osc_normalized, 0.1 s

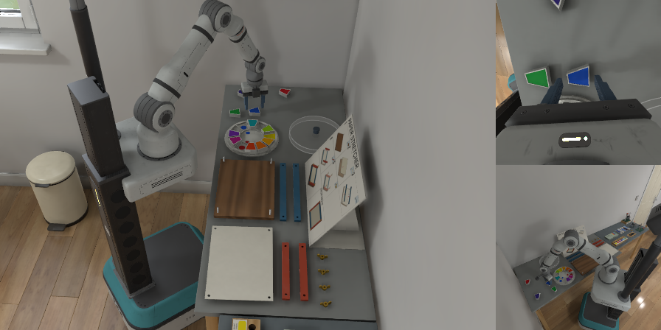R 585 142 45, 1 0 -100, 92 -39 0, 62. Base. Camera -451 -1340 1414, 41 60 -69, 83 -55 1

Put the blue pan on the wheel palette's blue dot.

[0.001, 0.002, -0.020, 0.000, 0.000, 0.000, -0.12, 0.000, 0.000, 0.000]
